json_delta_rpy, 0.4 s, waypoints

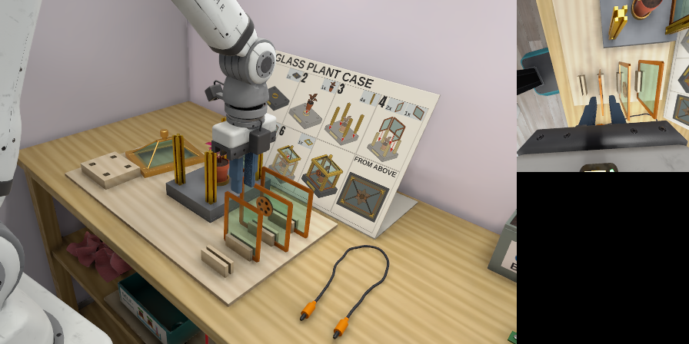R 495 -58 161, 0 1 -100, 99 -15 -1, 22. Camera -45 -438 563, 73 47 -50, 56 -83 4

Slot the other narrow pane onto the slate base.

{"arm": {"position": {"x": -6.1, "y": -5.1, "z": -6.9}, "rotation": {"roll": -0.2, "pitch": 0.2, "yaw": -0.2}}}
